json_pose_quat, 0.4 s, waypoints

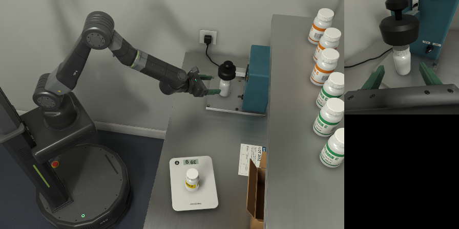R 680 -341 97, 89 -19 -42, -21 -98 0, 78. Camera -26 -1118 1278, 32 51 -80, 83 -56 -3
{"arm": {"position": [0.680, -0.341, 0.097], "rotation": [0.057, 0.838, -0.090, 0.535], "gripper": 0.078}}

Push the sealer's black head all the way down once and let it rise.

{"arm": {"position": [0.656, -0.331, 0.160], "rotation": [-0.005, 0.840, 0.012, 0.542], "gripper": 0.045}}
